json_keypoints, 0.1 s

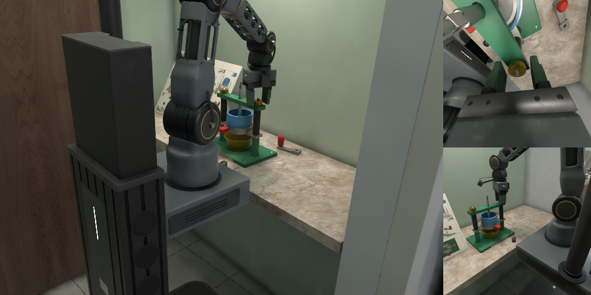R 398 93 213, 1 0 -100, 95 -32 1, 46. Base. Camera -517 -776 591, 60 69 -40, 76 -65 2
{"arm": {"points": [396.9, 92.9, 332.7, 367.0, 103.8, 212.5, 429.3, 83.0, 213.0]}, "base": [0.0, 0.0, 0.000]}

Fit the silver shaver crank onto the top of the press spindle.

{"arm": {"points": [396.9, 93.0, 334.7, 367.0, 103.9, 214.4, 429.3, 83.0, 215.0]}}
